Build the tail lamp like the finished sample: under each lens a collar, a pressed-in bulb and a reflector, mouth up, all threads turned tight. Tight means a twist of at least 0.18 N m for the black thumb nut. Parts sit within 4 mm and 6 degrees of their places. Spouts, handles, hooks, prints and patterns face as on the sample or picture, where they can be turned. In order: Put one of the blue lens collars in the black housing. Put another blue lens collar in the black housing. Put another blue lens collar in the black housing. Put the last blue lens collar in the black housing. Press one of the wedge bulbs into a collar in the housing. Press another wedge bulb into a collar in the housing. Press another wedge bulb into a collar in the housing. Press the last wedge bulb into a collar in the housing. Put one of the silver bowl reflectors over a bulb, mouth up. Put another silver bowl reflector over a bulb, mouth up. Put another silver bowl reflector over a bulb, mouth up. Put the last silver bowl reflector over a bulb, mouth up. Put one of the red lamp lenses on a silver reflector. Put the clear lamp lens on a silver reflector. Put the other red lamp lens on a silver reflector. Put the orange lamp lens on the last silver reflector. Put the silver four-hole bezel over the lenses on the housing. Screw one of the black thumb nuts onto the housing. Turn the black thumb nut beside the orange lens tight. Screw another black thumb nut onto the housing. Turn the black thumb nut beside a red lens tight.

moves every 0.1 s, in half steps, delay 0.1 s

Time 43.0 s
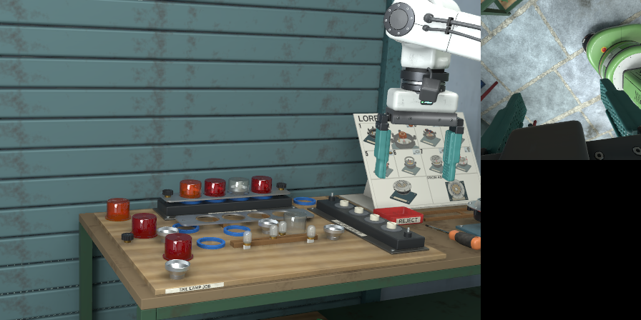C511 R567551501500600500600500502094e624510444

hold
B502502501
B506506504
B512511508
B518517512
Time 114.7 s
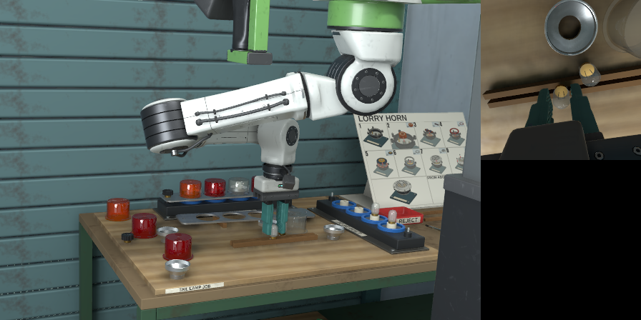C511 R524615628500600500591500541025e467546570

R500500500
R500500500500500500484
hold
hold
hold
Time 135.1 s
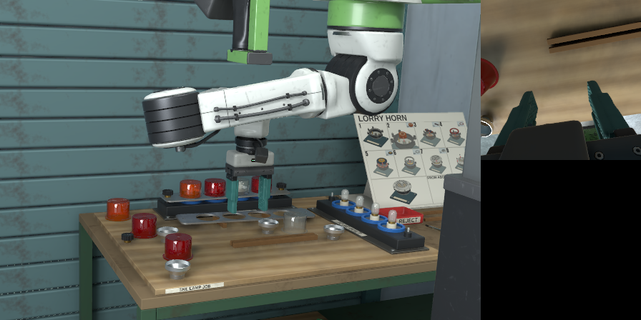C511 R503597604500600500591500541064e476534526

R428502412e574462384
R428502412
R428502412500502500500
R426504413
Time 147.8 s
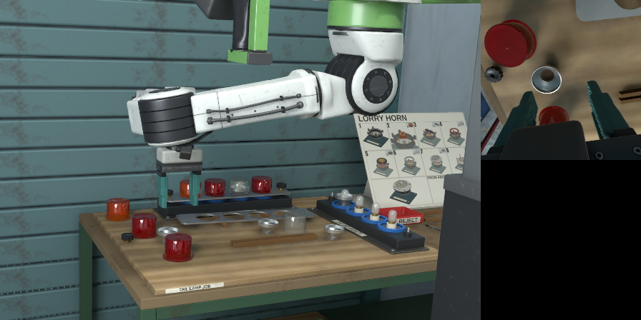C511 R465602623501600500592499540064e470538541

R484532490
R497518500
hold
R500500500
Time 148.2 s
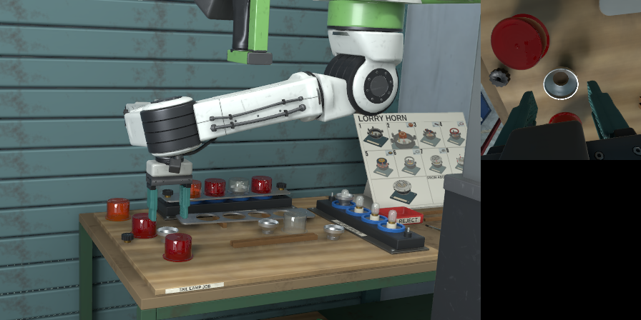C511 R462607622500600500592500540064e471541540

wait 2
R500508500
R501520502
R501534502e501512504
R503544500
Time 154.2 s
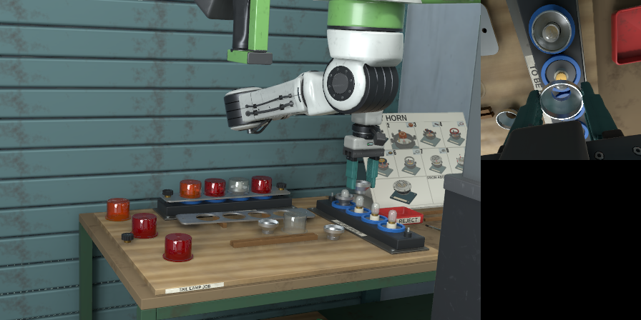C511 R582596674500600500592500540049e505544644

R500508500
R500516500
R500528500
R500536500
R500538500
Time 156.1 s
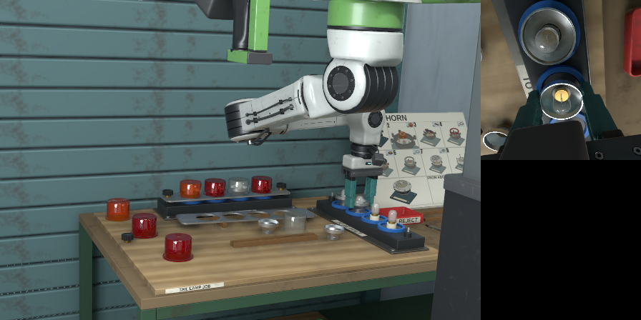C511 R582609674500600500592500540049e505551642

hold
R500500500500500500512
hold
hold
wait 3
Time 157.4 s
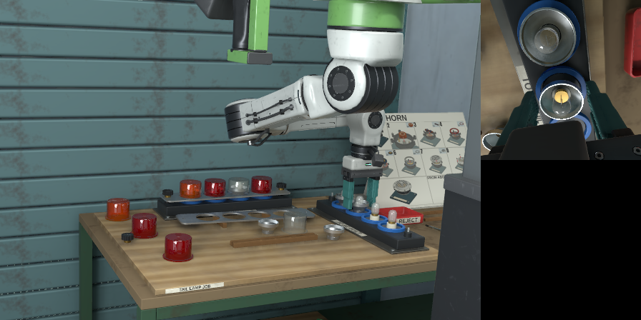C511 R582608674500600500592500540061e505551642

R496446498
R488432495500496500503
R456444480500484500500e460472479
R423470464500474500500e434488449
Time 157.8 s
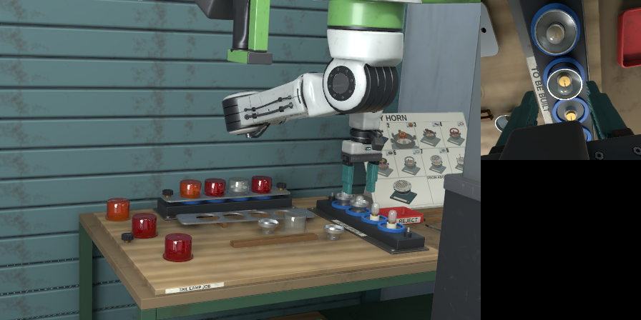C511 R577596672500600500589500545061e501545641

R405490456500468500500e418502425
R402500456500468500500e423508416
R402504456498468501500e429510410
R402506456498468501500e434508404
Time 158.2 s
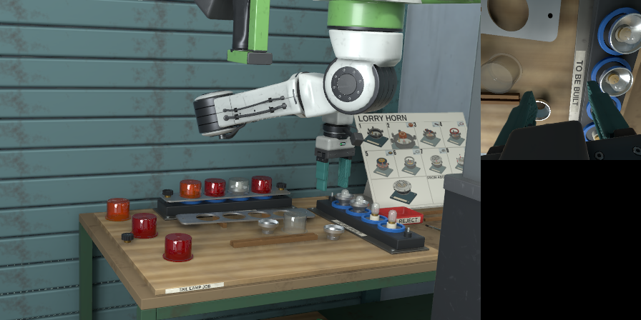C511 R554596661500600500574500567064e484546623

R402506456500466500500e439506397
R401506457500466500500e446504393
R402508456498468501500e455504391
R406514457498470501500e464504393
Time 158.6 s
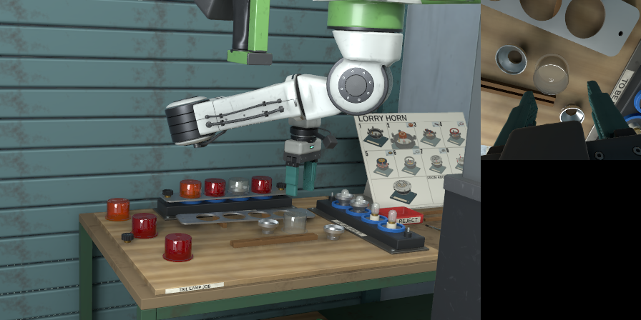C511 R535597653500600501558500581064e473548600

R419528462500474500500
R437542473500478500500
R463540485
R486532493498496501500
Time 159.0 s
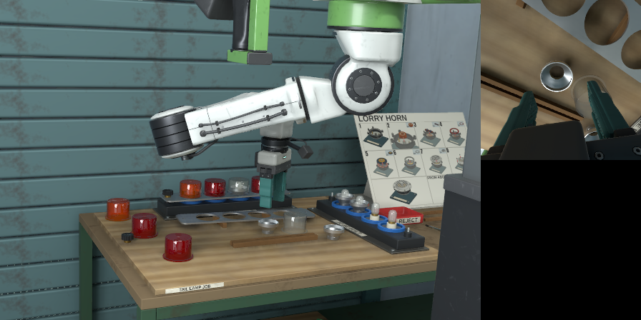C511 R522605647500600500545500589064e469551583

R497516497500498500500
R500504500
R500500500
hold
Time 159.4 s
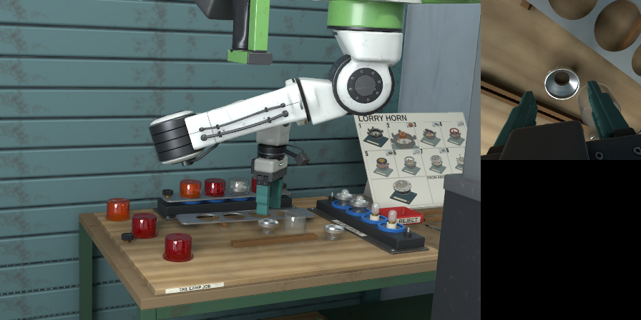C511 R521607647500600500544500590064e470553582

hold
hold
R500508500
R501520502
R501536502
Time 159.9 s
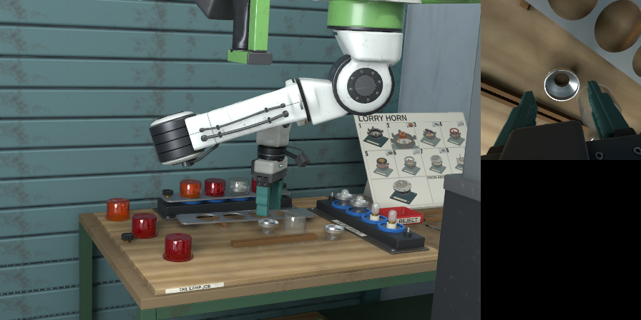C511 R521609647500600500544500590064e470554582

R500544500e507516496
R500538500
R500524500
R502512499
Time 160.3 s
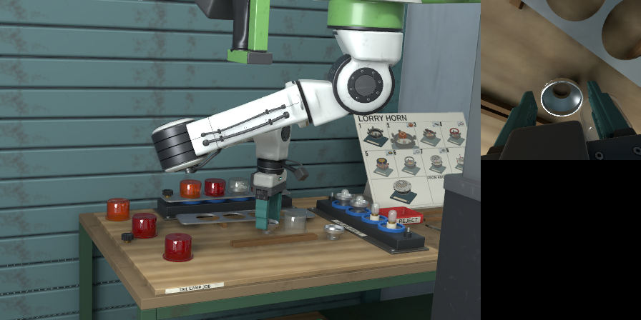C511 R521617647500600500544500590064e471557581

hold
hold
R500498500500500500481
hold
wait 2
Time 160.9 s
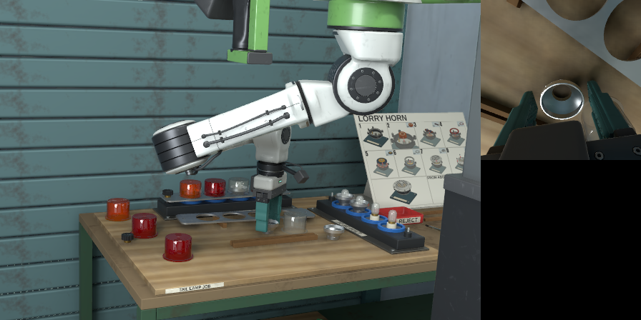C511 R521617647500600500544500590062e472557581

hold
R500500500
hold
R500500500500500500495
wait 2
R500486500
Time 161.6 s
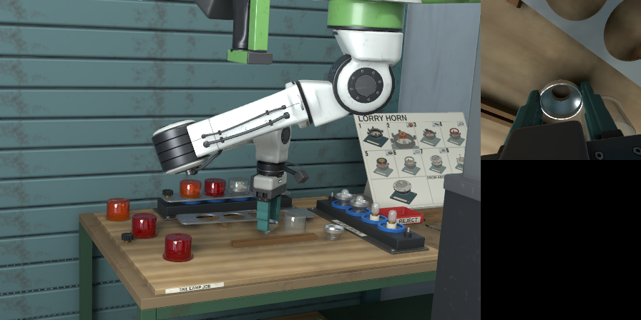C511 R521617647500600500544500590049e472557581

R500470500
R501442502
R507422502498502501500e487462522
R534422505498510501500e493462546
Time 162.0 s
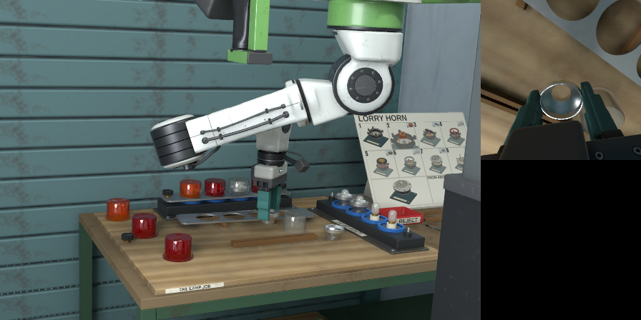C511 R522606647500600500545500589049e470552583

R566436508500520500500e504470571
R591458513500526500500e518484593
R605478517500530500500e531490608
R609488518499534498500e536468617
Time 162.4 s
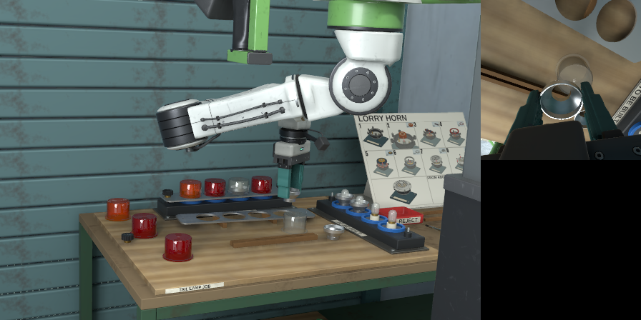C511 R539596650499600500560500580049e473548602

R609490518499534498500e548466618
R611492517502532499500e561484612
R611492517502532499500e570496604
R609490518500534500500e580498600
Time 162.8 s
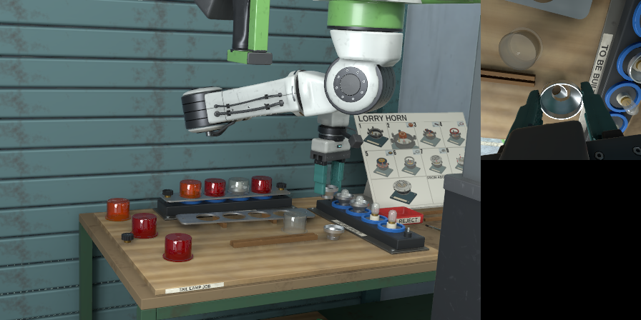C511 R563594654500600500578500563049e486543627

R608492517500532500500e583496592
R601498515502530499500e584498578
R587502514502526499500e575496561
R559508509500518500500e551504537
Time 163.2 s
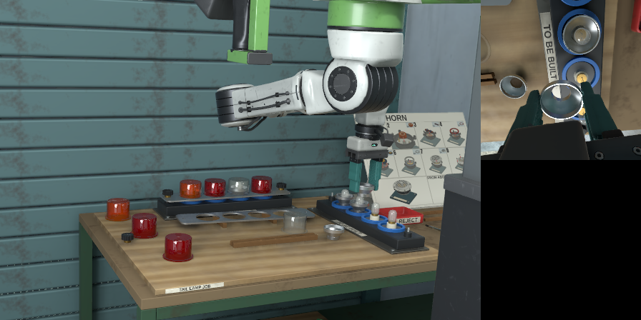C511 R584594657500600500590500544049e503542644

R531514505500508500500e529508517
R511512501
hold
hold
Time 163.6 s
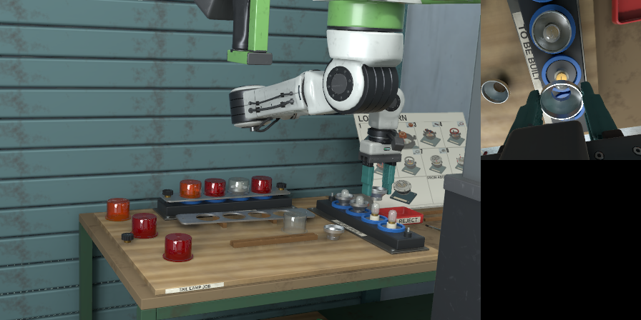C511 R589596658500600500591500541049e507543646

R500500500500502500500
hold
hold
R500506500
R500516500
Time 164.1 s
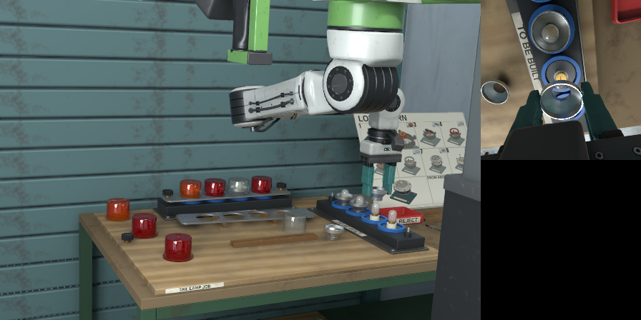C511 R589596658500600500592500540049e507544646

R500528500
R500536500
R500536500
R500532500
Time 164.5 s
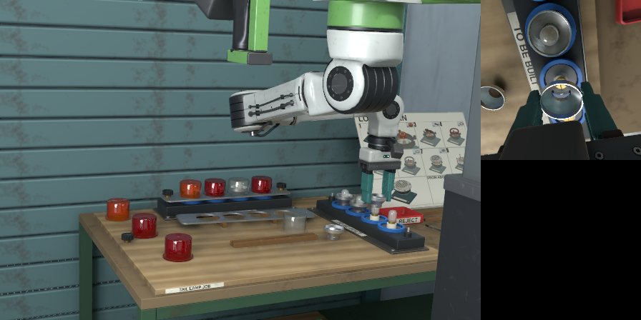C511 R589604658500600500592500540049e507548645

R500522500
R500512500
R500504500
hold
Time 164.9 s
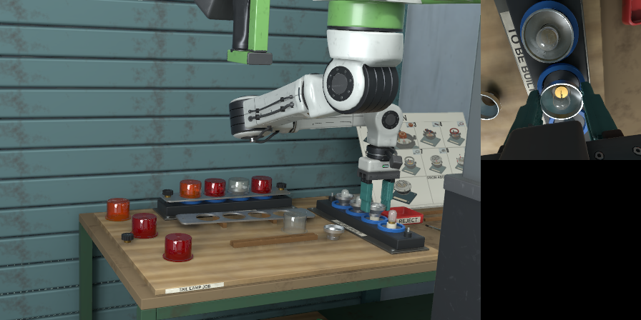C511 R589607658500600500592500540049e507550644

hold
R500504500
R500508500
R499510498
R499508498
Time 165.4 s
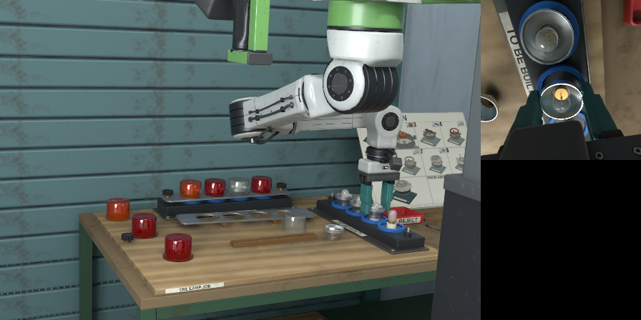C511 R589608658500600500592500540049e507551644

R500504500
hold
R500500500
hold
R500500500500500500512
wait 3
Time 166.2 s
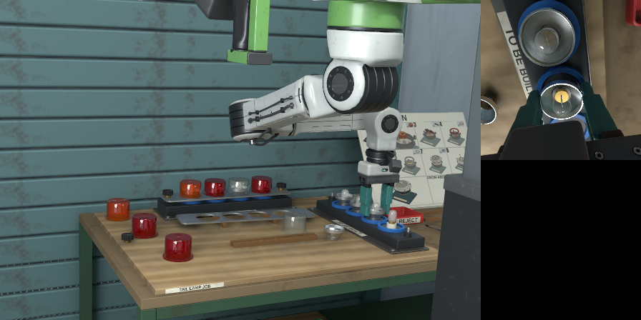C511 R589609658500600500592500540049e507551643

hold
hold
hold
hold
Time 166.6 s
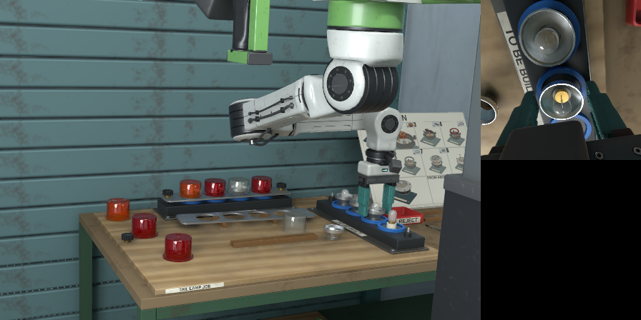C511 R589609658500600500592500540061e507551643

R500486500e498488504
R499470498e498478507
R496446495e492470507
R486430491500500500503e486466502
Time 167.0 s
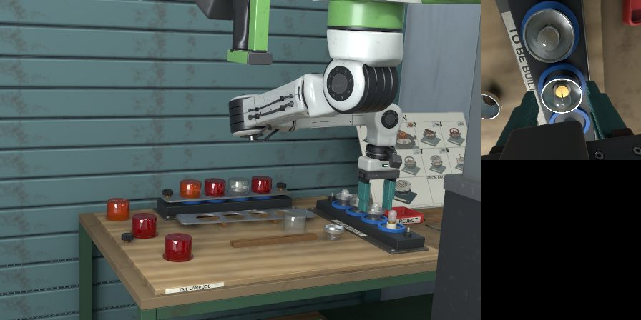C511 R588603658500600500592500540061e507547645

R456446472e456474477
R424478453e426488446
R407502443e410500422
R410514443e415506412
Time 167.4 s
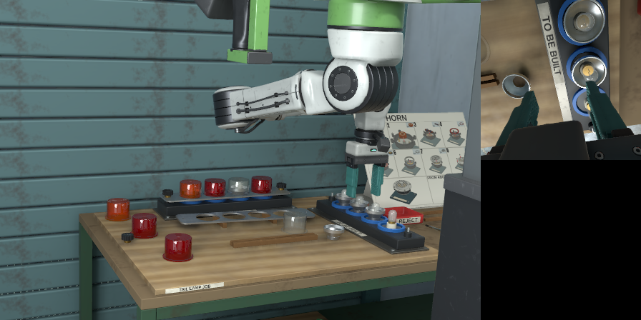C511 R572597648500600501592500540064e493544635

R422532451e430512415
R440546462e447518424
R465546478e469518450
R486534491
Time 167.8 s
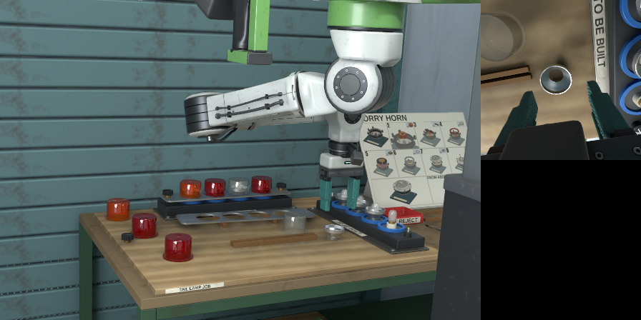C511 R561605641500600500592500540064e482547619

R497518497
hold
hold
hold
R498508501
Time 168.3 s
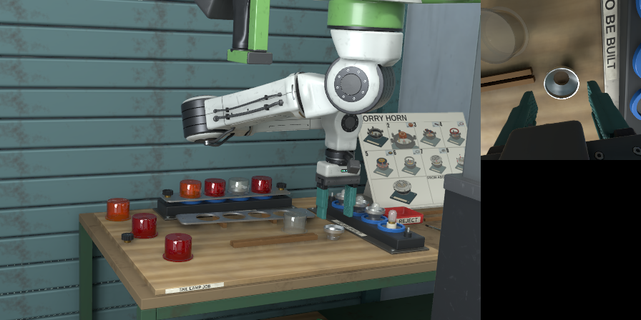C511 R561607641500600500592500540064e481548618

R498520501
R500536500
R500544500
R500538500
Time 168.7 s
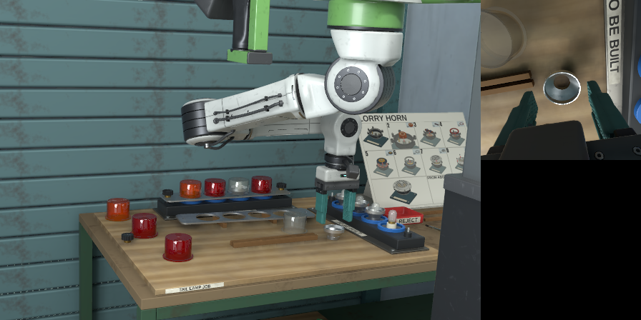C511 R561613641500600500592500540064e482552617

R502526499
R500512500
hold
hold
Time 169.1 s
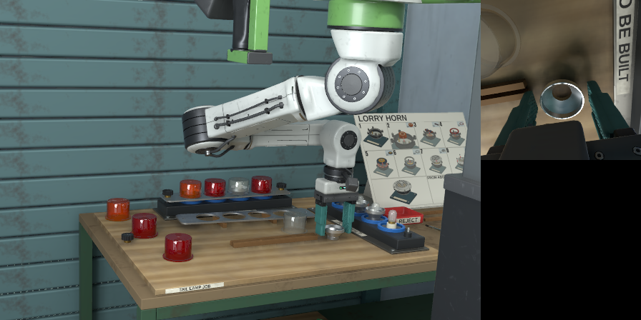C511 R561617641500600500592500540064e482554616

R502498499500500500481
hold
hold
R500500500
hold
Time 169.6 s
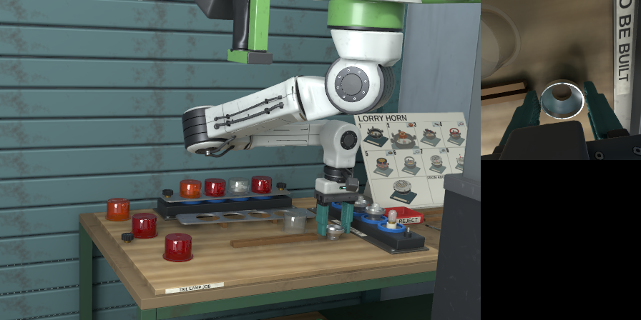C511 R561617641500600500592500540050e482554616

hold
hold
R500500500500500500495
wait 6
R500490500
R500476500
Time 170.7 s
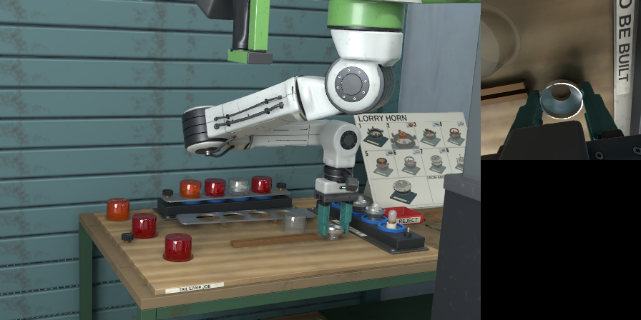C511 R561617641500600500592500540049e482553616

R503454500e496474514
R506436500e500466521
R524426500e513468539
R545426500e534474560
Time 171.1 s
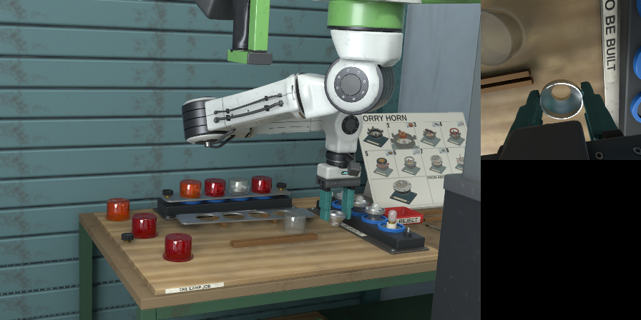C511 R563604641500600500592500540049e483547621

R571442502e557486580
R585462503e577496587
R592476502e588500585
R594484500e589502577
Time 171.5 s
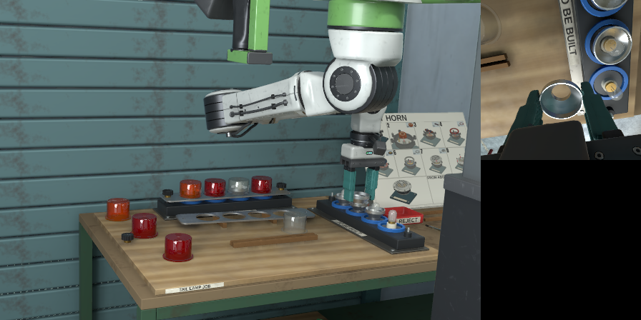C511 R580595641500600500592500540049e498545638

R586492501e585502564
R572500500
R547508502
R523514501
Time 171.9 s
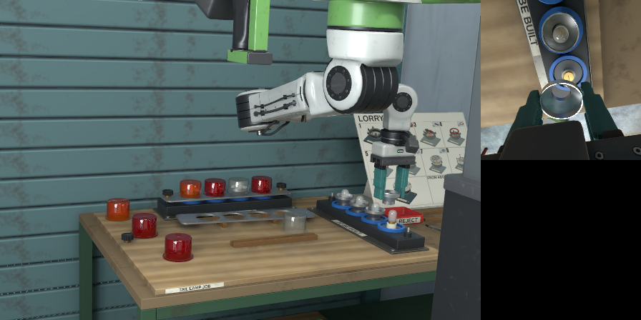C511 R595595642499600500592501540049e513546649

R507510499
hold
R500500500
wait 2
R500506500
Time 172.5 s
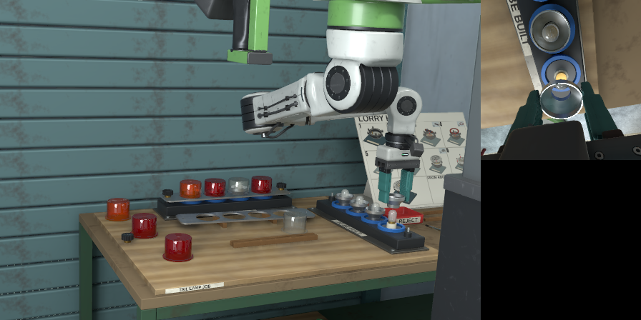C511 R596596642500600500592500540049e514547649

R500516500
R500528500
R500536500
R500536500
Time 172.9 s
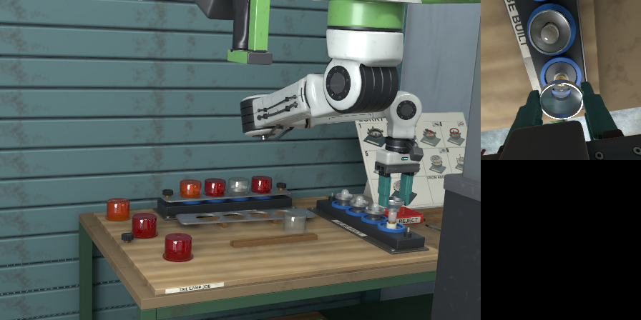C511 R596600642500600500592500540049e514550648

R502532499
R500522500
R500512500
R500506500
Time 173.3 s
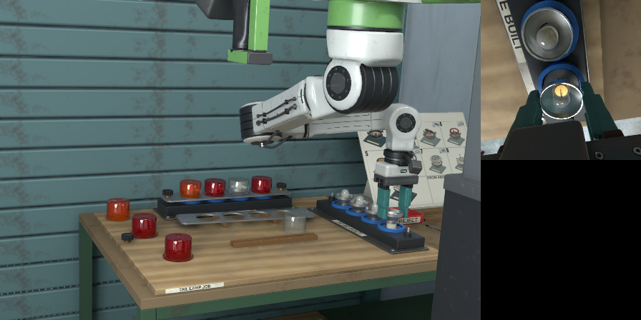C511 R596606642500600500592500540049e514553646

hold
hold
hold
R500502500
R500506500
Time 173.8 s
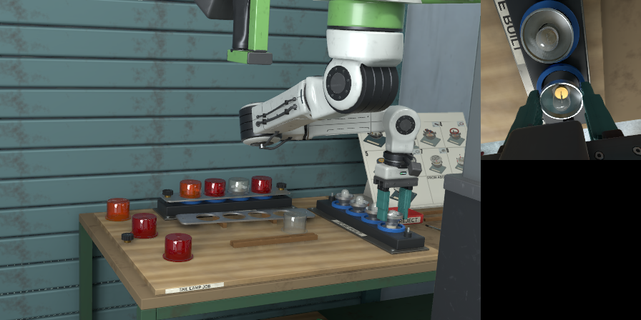C511 R596607642500600500592500540049e514554646

R499510498
R500508500
R500504500
hold
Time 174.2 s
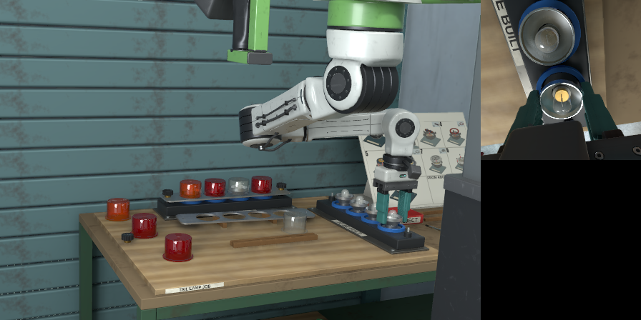C511 R596609642500600500592500540049e513555646

hold
R502500499500500500512
hold
R500500500
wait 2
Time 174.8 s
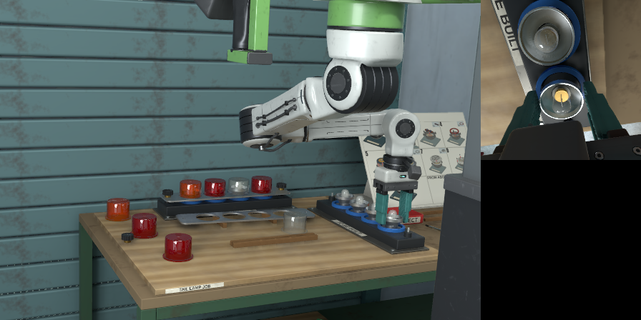C511 R596609642500600500592500540061e513555645

hold
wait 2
R500486500e500488506
R500470500e499480508
R496446498e499470511
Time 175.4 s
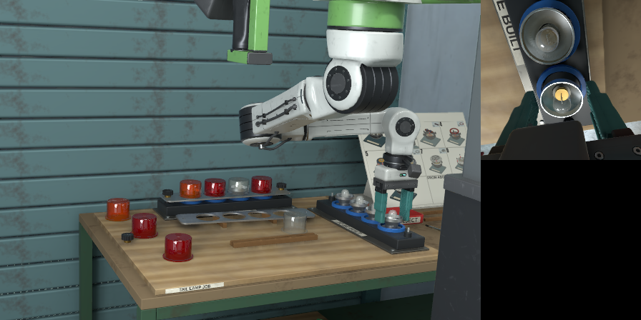C511 R596606642500600500592500540061e513552646

R487432498500500500510e487464509
R452444497
R414468496
R393488493
